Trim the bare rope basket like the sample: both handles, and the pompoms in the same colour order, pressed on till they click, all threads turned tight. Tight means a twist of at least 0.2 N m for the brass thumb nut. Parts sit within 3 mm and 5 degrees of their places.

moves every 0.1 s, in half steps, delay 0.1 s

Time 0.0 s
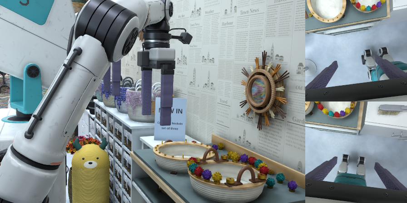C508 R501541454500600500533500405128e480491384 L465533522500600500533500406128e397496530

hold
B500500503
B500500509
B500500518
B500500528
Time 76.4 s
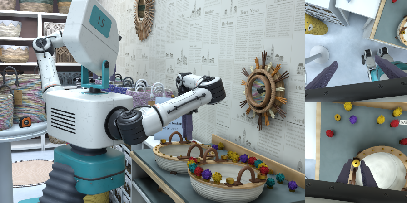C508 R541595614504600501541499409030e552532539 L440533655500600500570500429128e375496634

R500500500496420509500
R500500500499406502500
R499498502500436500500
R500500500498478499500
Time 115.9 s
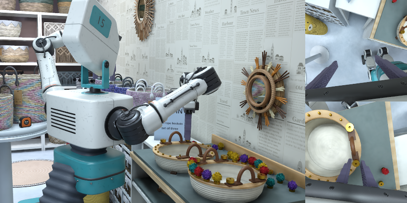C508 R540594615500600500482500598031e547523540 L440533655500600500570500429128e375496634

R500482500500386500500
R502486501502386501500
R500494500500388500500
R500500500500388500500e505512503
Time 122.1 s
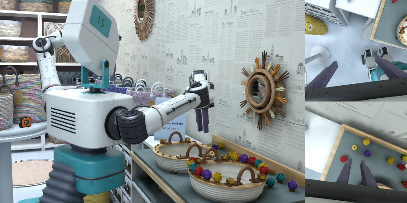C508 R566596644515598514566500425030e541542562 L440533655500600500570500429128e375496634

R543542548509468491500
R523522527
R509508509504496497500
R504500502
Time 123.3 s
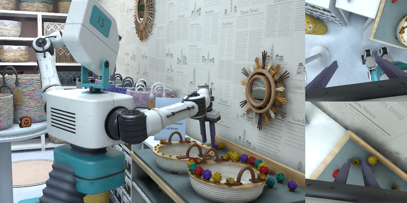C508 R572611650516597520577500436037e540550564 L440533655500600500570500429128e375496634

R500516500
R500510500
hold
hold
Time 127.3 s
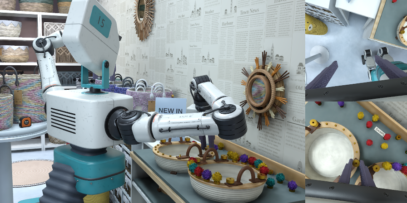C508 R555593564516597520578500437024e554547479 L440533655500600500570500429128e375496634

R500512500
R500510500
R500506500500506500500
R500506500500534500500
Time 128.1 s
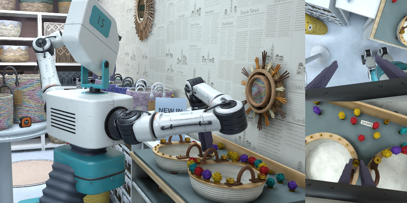C508 R555595564525596509533500406024e556544487 L440533655500600500570500429128e375496634

R500504500499580502500
R500502500500580500500
R499502497500574500500e504480538
R500500500500546500500
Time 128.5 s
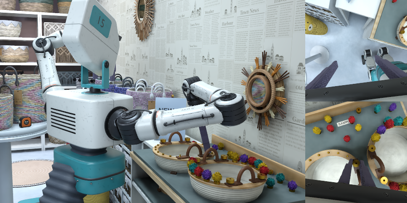C508 R555595564525597493475500403024e558539497 L440533655500600500570500429128e375496634

R500500500500518500500
hold
hold
R500500500500500500510
R500500500500500500507
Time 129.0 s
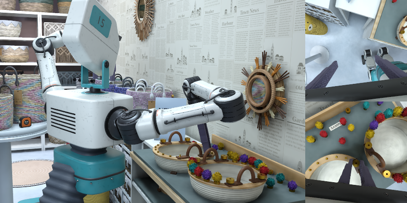C508 R555595564525597491467500405024e558539498 L440533655500600500570500429128e375496634

hold
hold
R498500499501492503500
R500500500501456512500
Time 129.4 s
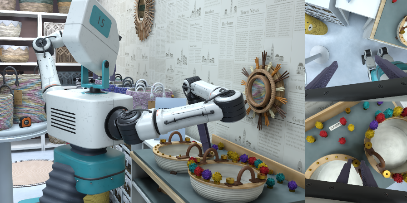C508 R555595564524597492470500405031e558539497 L440533656500600500570500429128e375496634

R500500500503418521500
R500500500501402525500
R500500500495398524500
R499500502490398520500e502506501
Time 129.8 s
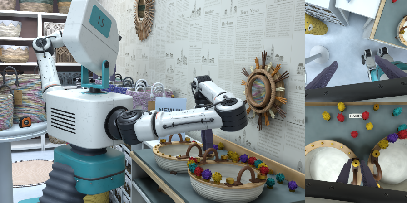C508 R555595564507600503538500407031e558545489 L440533655500600500570500429128e375496634

R498500499491398513500
R498500499495396506500
R500502500497404501500
R500500500498442499500
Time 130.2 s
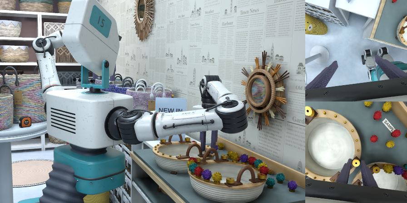C508 R555595564500600500591500460031e558546491 L440533655500600500570500429128e375496634

R500500500500480500500
hold
hold
R500500500501502498469
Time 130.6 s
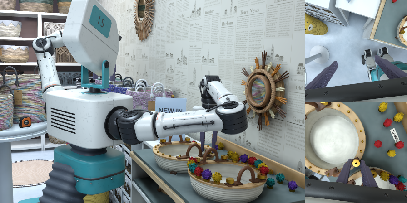C508 R555595564499600500595501468031e558546491 L440533655500600500570500429128e375496634

hold
R500500500500500500500
hold
R500500500500508500500e498492499
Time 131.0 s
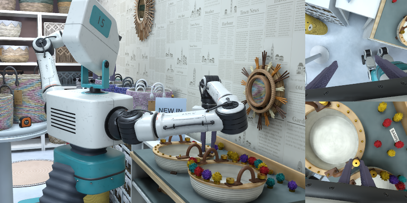C508 R555595564500600500595500467024e558546491 L440533655500600500570500429128e375496634

R500500500500546500500e498492499
R500500500500588500500
R500500500499606502500
R500500500499610502500e498492499
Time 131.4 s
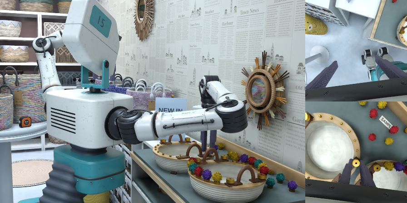C508 R555595564500600500563500422024e558545491 L440533655500600500570500429128e375496634

R500500500500610500500
R502500501500610500500
R502500501500610500500e497490496
R501500498500610500500
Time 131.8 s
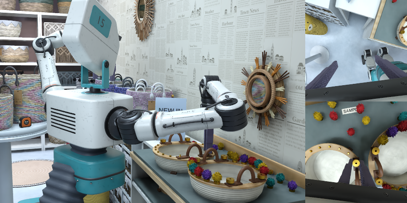C508 R555595564500600500484500401024e558543491 L440533655500600500570500429128e375496634

R501500498500610500500
R501500498500610500500
R501500498500610500500e496488498
R501500498500610500500
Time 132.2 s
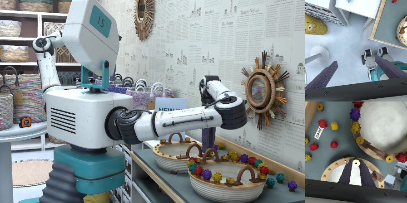C508 R555595564500600500415500447024e557542490 L440533656500600500570500429128e375496634

R501500498500610500500
R500500500500610500500
R498500499500610500500
R498500499500608500500e496488498
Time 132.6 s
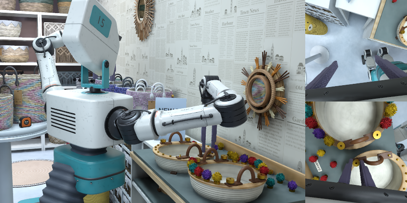C508 R555595564500600500404500528024e557541490 L440533655500600500570500429128e375496634

R498500499499608502500
R498500499499610502500
R500500500500610500500
R500500500500610500500e496490498
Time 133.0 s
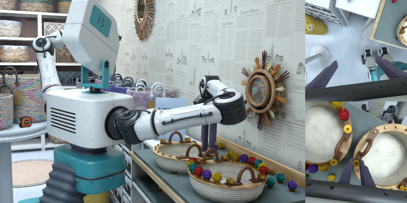C508 R555595564500600500457500590024e556539490 L440533655500600500570500429128e375496634

R499500502500610500500
R499500502500610500500
R499500502502610501500e496492498
R499500502502602501500
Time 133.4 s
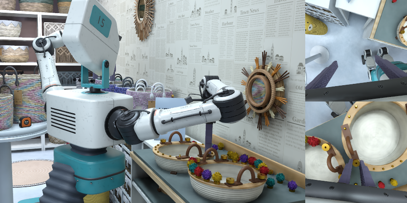C508 R555595564500600500539500592024e556537489 L440533655500600500570500429128e375496634

R499500502500562500500
R499500502500522500500
hold
hold
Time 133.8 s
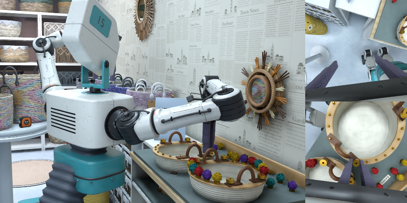C508 R555595564500600500563500577024e555536489 L440533655500600500570500429128e375496634

R499500502502498501510
R498498504502490501507
R498498504500452500500
R499498502500410500500e501502503
R500500500500392500500
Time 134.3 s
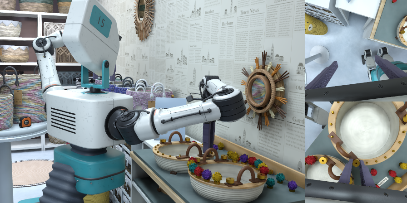C508 R555595564500600500542500591030e556537490 L440533655500600500570500429128e375496634

R500500500500390500500
R501492498500390500500
R501484498502390501500e500500500
R500480500502392501500e498494499
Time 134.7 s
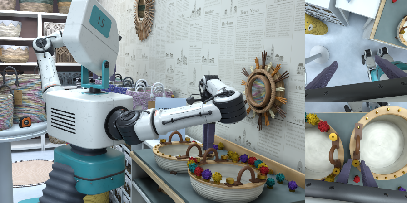C508 R555593564500600500460500592031e556538490 L440533655500600500570500429128e375496634

R500482500501392498500
R500490500501390498500
R501498498500390500500
R501500498500390500500
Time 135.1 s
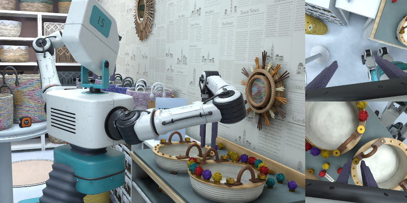C508 R555590564500600501405500531031e557539490 L440533655500600500570500429128e375496634

R500500500500390500500e501502503
R500500500500390500500
R500500500500390500500
R500500500500390500500
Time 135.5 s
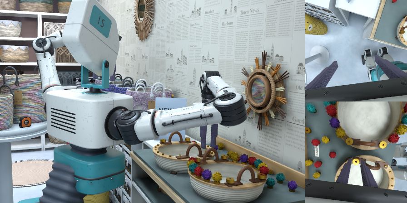C508 R555590564500600500414500450031e557541491 L440533655500600500570500429128e375496634

R500502500500390500500e502504501
R500508500500390500500
R500514500501390498500
R500520500501390498500
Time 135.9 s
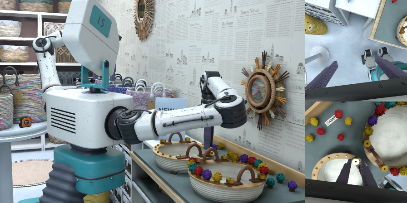C508 R555592564500600500480500402031e558543491 L440533655500600500570500429128e375496634

R500520500500392500500e502510501
R500512500500392500500e501506503
R500502500500390500500e501504503
R500500500500390500500
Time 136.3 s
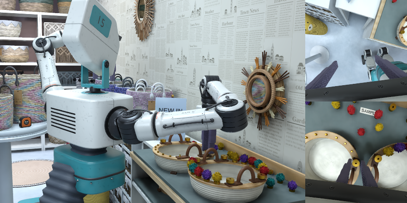C508 R555595564500600501560501420031e558545491 L440533656500600500570500429128e375496634

R500500500500398500500
R500500500501436498500
hold
hold
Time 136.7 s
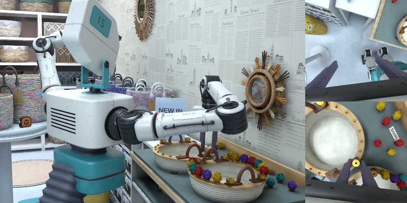C508 R555595564500600501595500468031e558546491 L440533655500600500570500429128e375496634

hold
R500500500500500500469
hold
hold
hold
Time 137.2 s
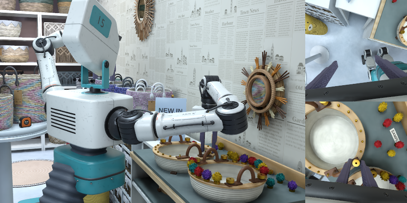C508 R555595564500600501595500468024e558546491 L440533655500600500570500429128e375496634

hold
hold
R500500500500526500500
R500500500500570500500e498492499
R500500500499600502500
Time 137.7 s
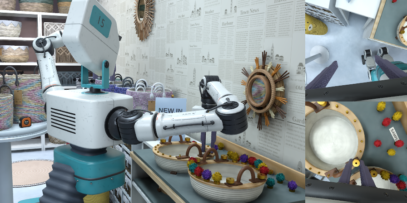C508 R555595564500600501588500453023e558546491 L440533655500600500570500429128e375496634

R500500500499608502500
R502500501500610500500
R503500499500610500500e497490496
R501500498500610500500
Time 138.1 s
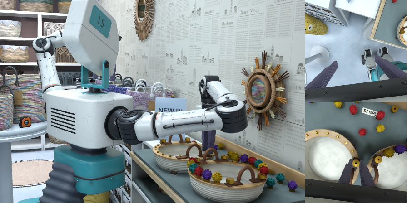C508 R555595564500600500525500403023e558544491 L440533655500600500570500429128e375496634

R501500498500610500500
R500500500500610500500
R500500500500610500500e496488498
R500500500500610500500
